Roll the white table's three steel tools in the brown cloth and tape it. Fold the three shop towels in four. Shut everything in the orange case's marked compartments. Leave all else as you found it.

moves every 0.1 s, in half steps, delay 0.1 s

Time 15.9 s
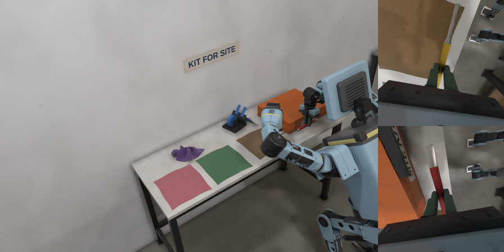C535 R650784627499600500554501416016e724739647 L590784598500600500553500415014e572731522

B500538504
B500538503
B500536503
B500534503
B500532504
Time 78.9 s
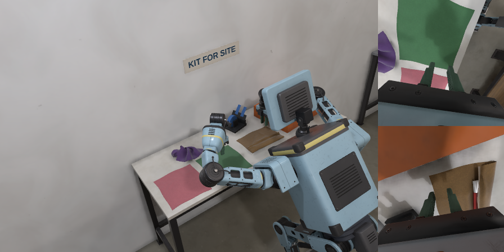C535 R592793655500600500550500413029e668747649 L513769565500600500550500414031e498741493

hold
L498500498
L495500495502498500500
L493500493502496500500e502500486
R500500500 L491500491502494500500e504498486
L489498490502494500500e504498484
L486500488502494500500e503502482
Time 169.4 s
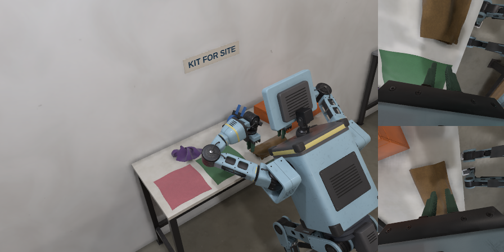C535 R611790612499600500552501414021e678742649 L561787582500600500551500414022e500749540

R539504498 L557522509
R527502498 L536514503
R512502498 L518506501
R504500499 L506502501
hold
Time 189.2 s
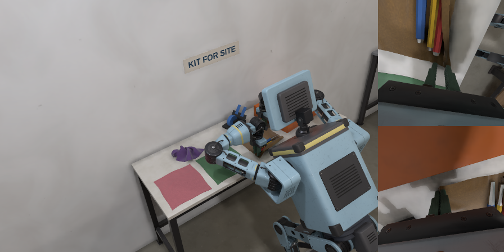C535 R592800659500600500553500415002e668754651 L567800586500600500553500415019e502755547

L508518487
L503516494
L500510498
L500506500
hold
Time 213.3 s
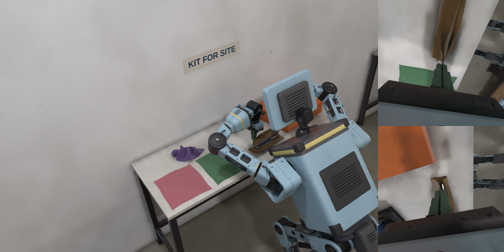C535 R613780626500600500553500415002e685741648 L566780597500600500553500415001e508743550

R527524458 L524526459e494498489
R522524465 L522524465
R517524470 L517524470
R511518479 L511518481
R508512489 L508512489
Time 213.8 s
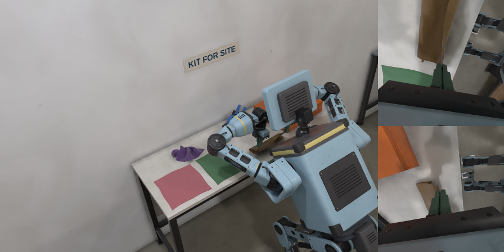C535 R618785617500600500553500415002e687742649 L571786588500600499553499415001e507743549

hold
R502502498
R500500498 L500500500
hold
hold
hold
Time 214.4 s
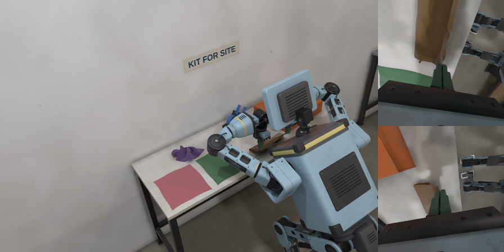C535 R619786616500600500553500415002e688743649 L572787587500600499553499415001e507743549

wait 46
R503516496 L503516494
R505532491 L505532491
R508540489 L505540491
R505538491 L505538493
R503538492 L505538493
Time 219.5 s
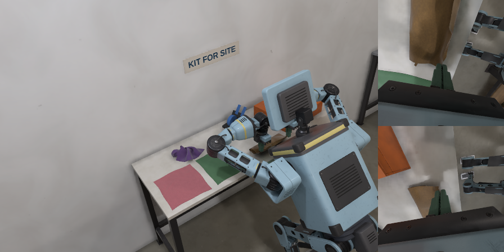C535 R620793614500600500553500415002e688745650 L573794586500600499553499415001e506746549

R503534494e501512504 L503536494502500498500
R503532496e498510502 L503532496
R503526496e500508502 L502526498
R502518498 L502518498
R502510498 L500512498
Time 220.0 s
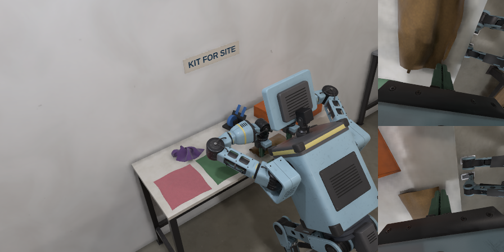C535 R621802613500600500553500415002e688749651 L574802584501600500553499415001e505751550

R500506500
R500502500
hold
hold
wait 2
R500500498500500498514 L500500498500500500514
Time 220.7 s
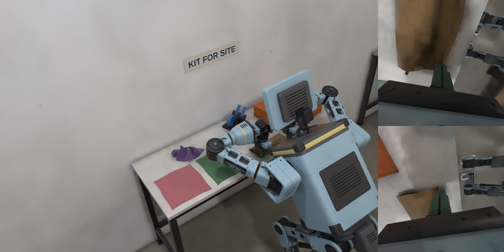C535 R621802613500600500553500415002e688749651 L573803584501600500553499415001e505751550

R503500496 L503500496500500500515
R503500496500500500500 L503500496
R503500496 L503500496
hold
hold
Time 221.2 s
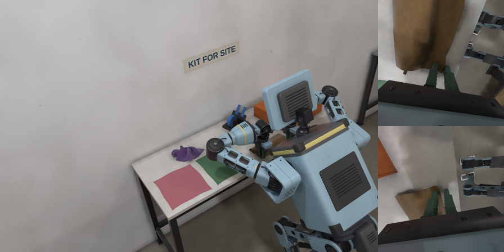C535 R621802612500600500553500415016e688749651 L574803583501600500553499415016e505751550

hold
R499480504500500500511 L498480502500500500510
R497460508500500500525 L495460505500500500524
R493456517 L488456514
R490466529500500500518 L480466523498500500517e503480492
R484476540 L473476534e503486494
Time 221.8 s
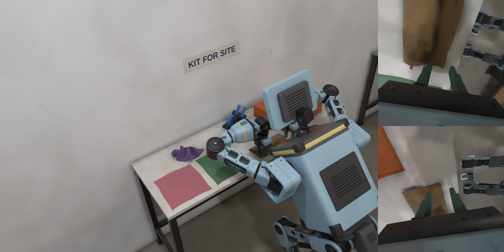C535 R620795615500600500553500415048e688746650 L572796585501600500553499415047e505747549

R481484548500500500516 L469482542500500500516e500498498
R478492549 L467492545
R479498547500500500506 L469498544500500502506
R482504536 L478504535
R488504523 L488504523
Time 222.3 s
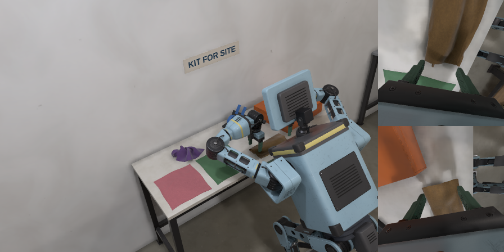C535 R615792626500600499553499415076e688747651 L564793595501600499553499415076e505748549

R495502509 L495502509
hold
R500500500
hold
R500504502500500500508 L500504500
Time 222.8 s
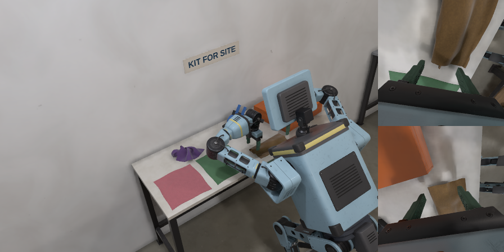C535 R614793629500600500553500415076e687748651 L563793598500600499552499415076e505749550

R499524504503500496500e492504501 L502524500
R499544506505500493500e486506502 L504544499
R499542506 L504542499
R500528502 L502528500
R500522500 L500522500
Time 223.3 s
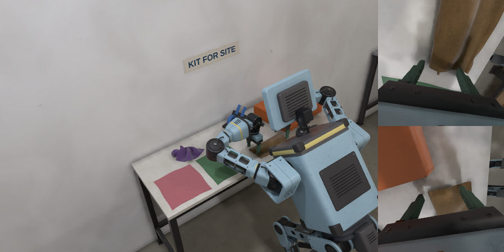C535 R614801630504600502553500415084e685750652 L563801598500600499552499415076e505753551

R500520500 L500520500
R500512500 L500512500
hold
hold
L500500500
R500500500 L500502500
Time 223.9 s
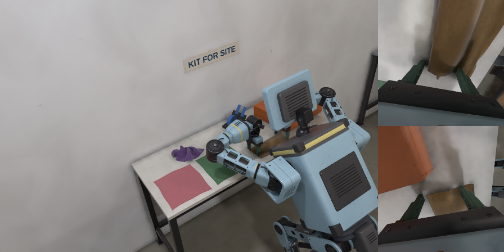C535 R614803630503600502553500415084e685752652 L563804598500600499553499415076e505754551

R500502500
R500504500 L500504500
R500504500 L500504500
R500504500 L500504500
R500504500500500500490 L500504500500500498489
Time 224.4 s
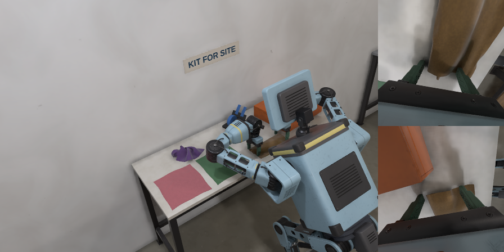C535 R614804630503600502553500415084e685752652 L564804598500600499553499415076e504755551

hold
hold
hold
R500504502500500500489 L498502502502500502492
hold
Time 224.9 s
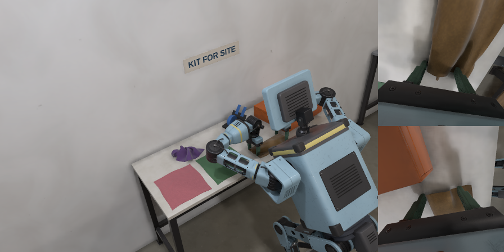C535 R614804630504600502553500415068e685752652 L564805598501600499552499415058e504755551

R500502502
L500504500500500500497
hold
R500504500 L500502500
R500504500502500500490 L500502500500500502492
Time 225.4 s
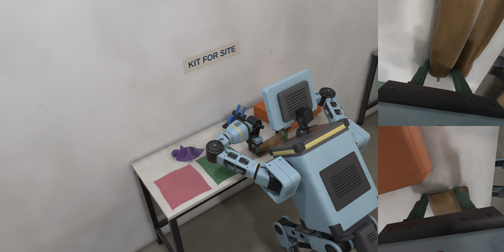C535 R614804630504600501553499415064e685752652 L564804598501600499553499415054e504755551

hold
R500502502
L500504502
R500504502500500500490 L500504502502500500490
L498502502502500500490
L498502502500500500503
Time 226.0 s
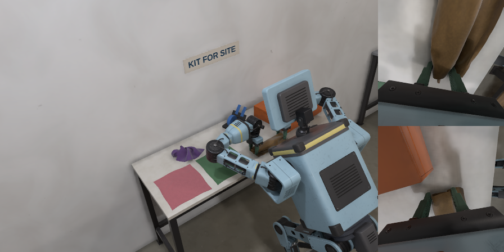C535 R614804630503600502553500415044e685752652 L564804598500600499552499415036e504755551

hold
R500502500502500500490 L500504500500500500490
hold
hold
R500504502
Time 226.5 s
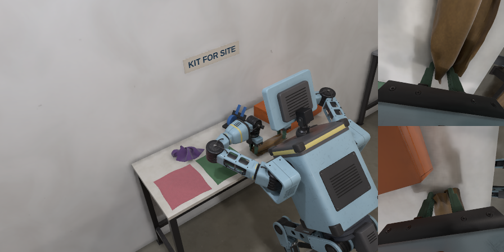C535 R614804630503600502553500415034e685752652 L564805598501600499552499415029e504755551

hold
R500504502500500500497 L498502502
R500502500500500500496
hold
R500504502500500500491 L500502500500500500490
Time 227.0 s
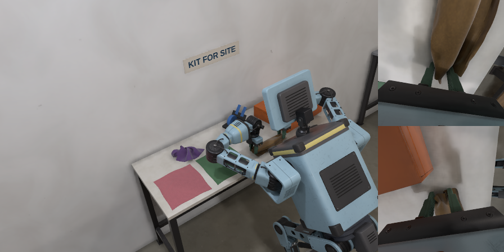C535 R614804630503600502553500415030e685752652 L564804598501600499552499415029e504755551

L500504500500500500490
hold
R500502500
R500502500500500498490 L500502502502500502491
R500504502500500498490
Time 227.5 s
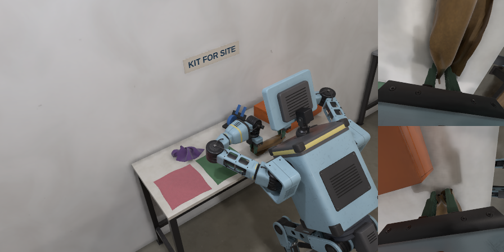C535 R614804630504600502553500415011e685752652 L564804598501600499552499415011e504755551

R500504502
hold
R500504502500500500494 L498504502500498500495
R500502502500500500494 L498504502500498500495
hold
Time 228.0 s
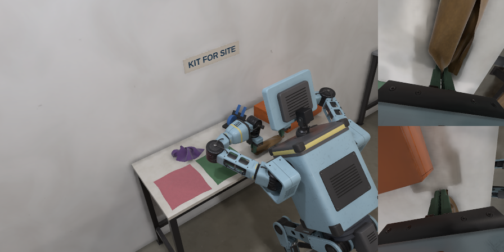C535 R614804630504600502553499415003e685752652 L564804598500600500553500415004e504755551

R500504500
L498502500
hold
hold
L500504500
R500502502
hold
hold
R500504500 L498502500
hold
hold
L500504500
R502502500
hold
hold
R500504502 L498502500
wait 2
L500504500
hold
R500502500
hold
R500504500
L498502500
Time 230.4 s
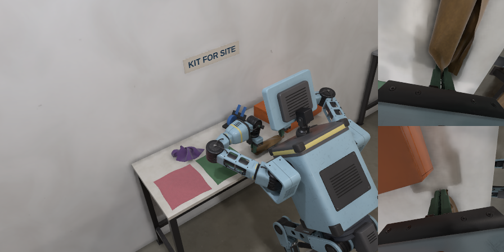C535 R614804630504600502553500415003e685752652 L564804598500600500553500415004e504755551

hold
hold
R500502500 L500504500
hold
hold
R500504502
L498502500
hold
hold
R500502500 L500504500
hold
hold
hold
R500504502 L500502500
hold
hold
hold
R500502500 L498504500
hold
hold
R500504500 L500502500
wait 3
R500502502 L498504500
hold
hold
L500502500
R500504500
hold
hold
R500504500502500500500 L498502500500502500500
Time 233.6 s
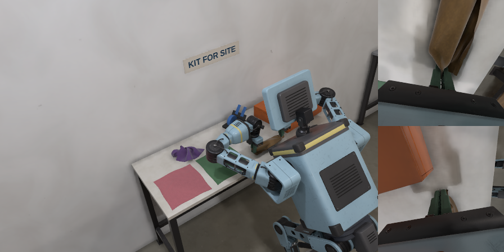C535 R614804630504600502553499415003e685753652 L564804598500600500553500415004e504755551

R500502500
R500498500 L500498500
R500494502 L500494500
R500490502 L500490500
R500488500 L500488500
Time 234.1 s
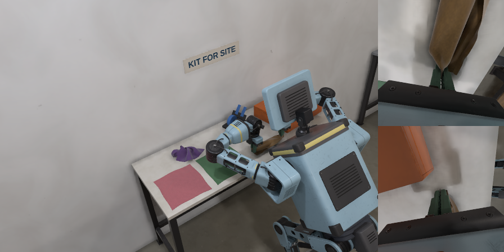C535 R614803630504600502553500415003e685752652 L564804598500600500552500415004e504755551

R500488500500502502500 L500486500
R500488500 L498486500
R502486500500500500500 L500488500
R500486500 L500488500
R500492500
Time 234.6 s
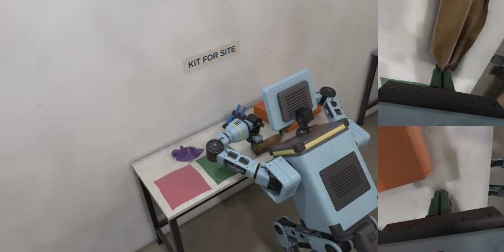C535 R614800630503600502553500415003e685751652 L564801598500600500552500415003e505754550

hold
hold
hold
hold
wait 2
R500494502 L498492502
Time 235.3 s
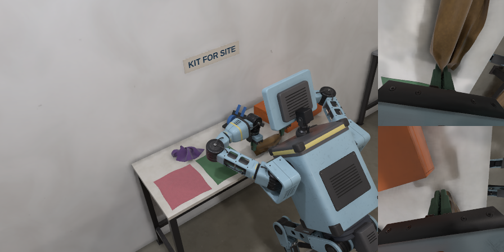C535 R614800630503600502553500415003e685751652 L564800598500600500552500415003e505753551

R498488502 L497486504
R497484504 L497484504
R497484504 L498486502
R499484504 L498484502
R500484502 L500484502
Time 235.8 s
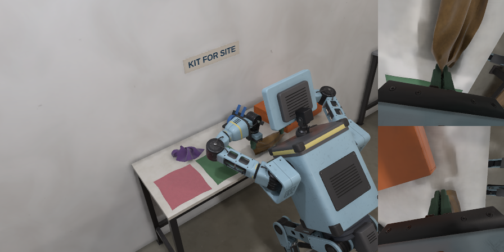C535 R613797631503600502553500415003e685749651 L563797599500600500552500415003e505752550

R500488502 L500490502
hold
hold
hold
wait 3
R493496509509500505500 L493496509509500505500
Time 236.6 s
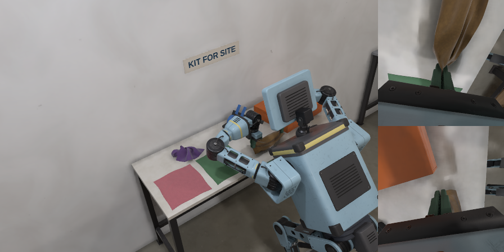C535 R613795631503600502553500415003e685749651 L563796599500600500552500415003e505751551

R485492518517500511500 L487492518517500511500
R483490522520500513500 L485490522520500513500
R484490524520500513500 L484490524522500514500
R484490524520500513500 L482488524523500512500
R484490524522500514500 L482488524521500511500
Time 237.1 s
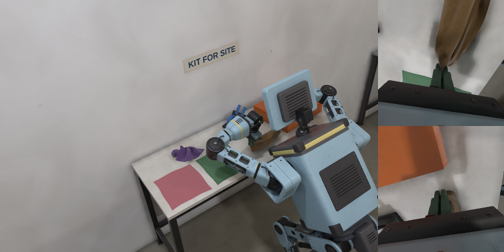C535 R609794637493598519552520417003e685747651 L559794605489598517551520417003e505749549

R484490524522500514500e507490497 L483488522520500513500
R485490522520500513500e507490497 L485488522522500514500
R485490522520500513500e501492496 L485488522523500512500
R483490522522500514500e502494498 L484490524523500512500e499490492
R482490524522500514500e504494499 L484490524522500514500
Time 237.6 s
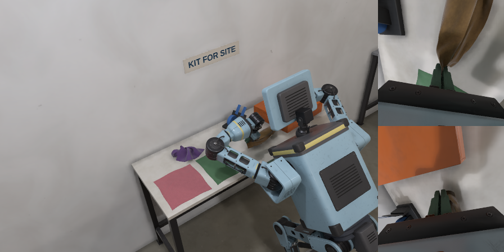C535 R605792642482592536548540422003e686746650 L554792611479592534548539422003e505748548

R484492524524500514500 L484490524524500516500
R484494524524500516500 L482492524526500514500
R482494524524500516500 L482492524526500514500
R484494524526500516500 L484492524526500514500
R484492524526500516500 L484492524526500516500
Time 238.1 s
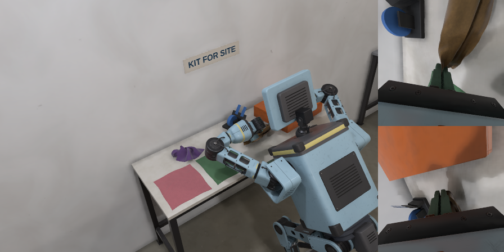C535 R599790650469576556540564435003e686746650 L549791618466577554540564434003e504748547

R484492524526500516500 L482492524526500516500
R484494524526502516500 L485492522526500514500
R484494524526500516500 L485492522526498514500
R485492522524500514500 L485492522526500516500
R487492520522500514500 L487492520524500514500
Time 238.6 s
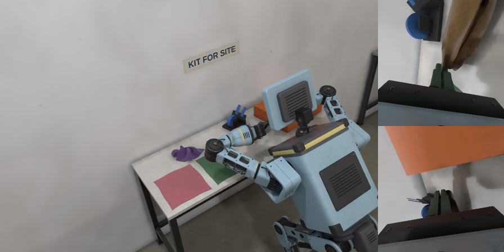C535 R595789656460559571531581450003e686748651 L545789624457559568531580449003e504750547

R487494516521500511500e494504501 L487492516521500511500e500502502
R492496513515500508500 L490494511515500508500
R495494507509500505500 L495494507509500505500
hold
R500498500502500502500
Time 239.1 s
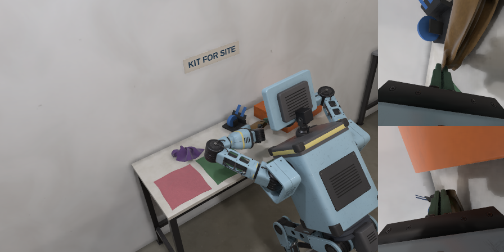C535 R593788659456546577524589461003e684750651 L542788627453546575524589460003e503751547

L500498498
hold
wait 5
R503506496 L501506496
R505514495 L503514494
R505518493 L505518493
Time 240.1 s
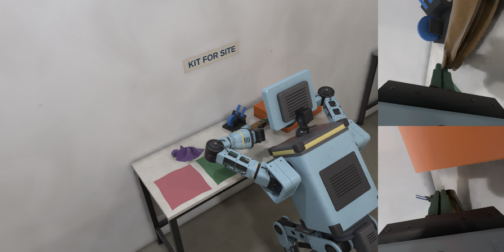C535 R593789659456545577524589461003e684751652 L543790627453546575524589460003e503752548

R505516493 L505516491
R506516489500502500500 L506516489
R508516487498502500500 L506516487500500500500
R510514485498500498500 L508514485498500500500
R510512485498500498500 L510512485498500498500
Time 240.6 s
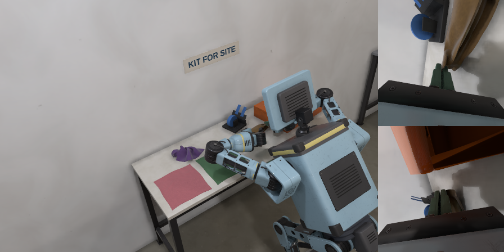C535 R594794656457546577524589460003e683754652 L544795624453547575524588460003e503755549

R511512481496500497500 L513512482496500497500
R513510480494500497500 L511512479494500497500
R513508480494500497500 L512510477494500497500
R513508480494500497500e498494500 L514508478494500497500
R514506478494500497500 L513506480494500497500
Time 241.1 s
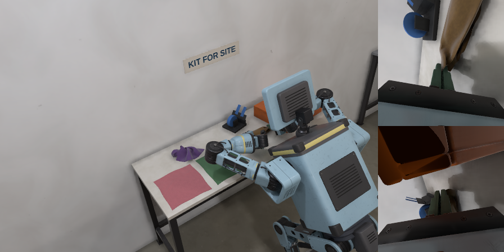C535 R597797652458550575526586457003e683754652 L547797620455551573526586457003e503756549

R513504480494500497500 L511504481494498497500
R511504481495500495500 L511506481494500497500
R511502483495500495500 L511504481494500497500
R509500481494500497500 L509502481495500495500e500492498
R511502481494500497500 L511500481495500495500
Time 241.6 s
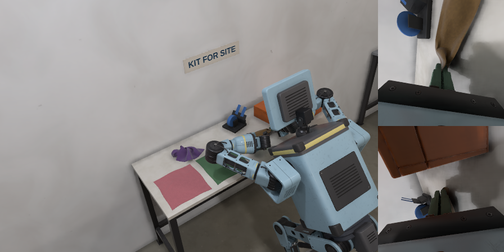C535 R601798646460556572530583452003e683753652 L550799614456556570529583452003e504755550

R511502481494500497500 L511500481492500497500
R511500483494500497500 L511502481492500497500
R511502481493500495500 L511502483492500497500
R511502481493500495500 L511502483493500495500
R511500483494500497500 L511502483495500495500
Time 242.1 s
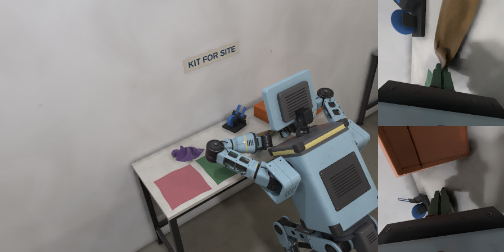C535 R603799642461561569532579448003e683753652 L553799610458561567532579447003e504754550

R508500487494500497500 L508502485494500497500
R505502491 L506500489
R505500495498500498500 L503500494498500500500
R503500496 L502500498498500500495
hold
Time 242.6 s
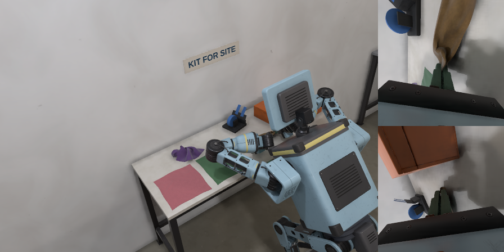C535 R605799639463565567534576445003e683752652 L555799607460565564534576444003e504754550

hold
hold
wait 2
R500502500500500500506 L500500498500500500515
Re498494498 L500500498500500500507
hold
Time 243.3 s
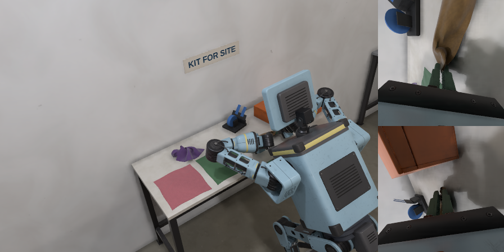C535 R605799639463565567534576445007e683752652 L555799607460565564534576444014e505754551

hold
R500498500500500500509 L500500502500500500508
hold
R500500500
hold
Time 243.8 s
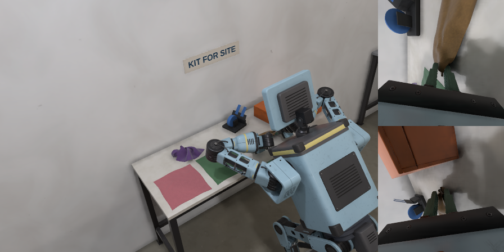C535 R605799639463565567534576445017e683751652 L555799607460565564534576444016e505754551

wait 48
R506480489496500497500 L505482491496500497500
R511462481490500497503 L511464481493500495503
R506460487485500494500 L508460487485500492500e498466484
R498470498479498489500 L502470500477500488500
R491476507472498486500 L494476511474498484500
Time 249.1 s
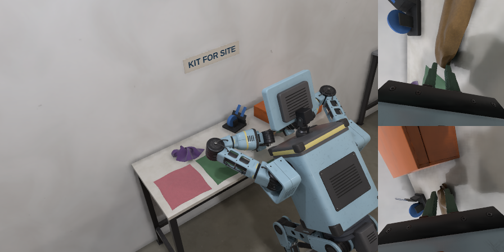C535 R607793636465570562536572440020e685748651 L557794605462570560536571440019e505749549

R488480512468498483500 L493482517470500481500
R486482514468498483500 L493484519469500481500
R486486512470498485500 L493486519468500483500
R488490512470498485500e490494498 L493490517470500483500
R490494515472500486500e486498500 L495494517472500484500
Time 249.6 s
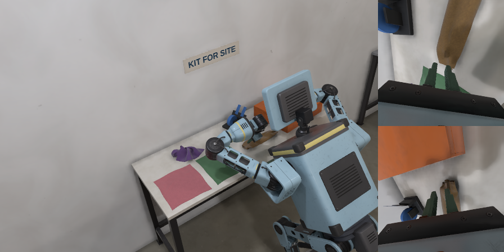C535 R603787639477590537547544424020e685746650 L555788609477590536547543423019e505748548

R490496515474500486500 L496498516474500484500
R490500515474500484500 L496502516474500484500
R492500515474500484500 L496502516474500484500
R492500515476500484500 L496500516476500486500
R494500513478500486500 L496500516478500486500
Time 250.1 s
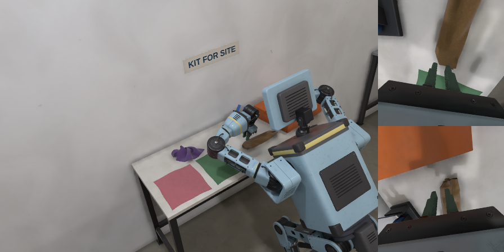C535 R601787643490598516552519417020e680747651 L554788613490598515552518416019e507749552

R495500509479500489500 L498500512479500489500
R495500507487500492500 L499500508487500492500
R497500506493500495500 L499500506493500495500
L498498502496500497500
hold
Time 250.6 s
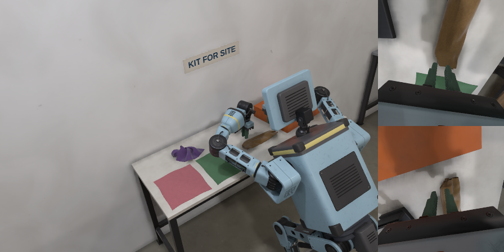C535 R600787645500600500553500415020e675749651 L553787616500600500553500415019e510751557

L500500500
hold
R498500502 L499502504
R488508510497502504500 L496508516503502496500
R481516519495506509500 L492512529503504492500
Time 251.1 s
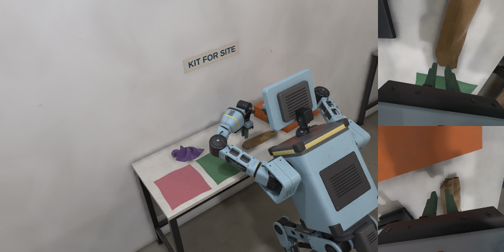C535 R599787646498600500552501415020e674749651 L553788618501600500552500414019e510752557

R477522521492506511500 L489516535505506491500
R479520519494506511500 L491516535505506491500
R479522515497504508500 L491518533505504491500
R484522512497504506500 L493518529505504493500e503506507
R487526506 L496522524e503510507
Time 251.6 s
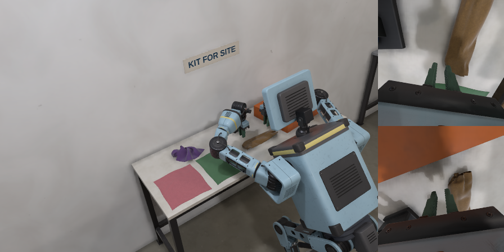C535 R594793650491599495548500413020e674753652 L550792626509600504548500412019e510755559

R491526505500502502500e500508502 L499524518502502498500e503512507
R492526501500500502500 L502530512
R494526499 L501532508500500498500
R496526499 L501534506
R498524502 L499530504
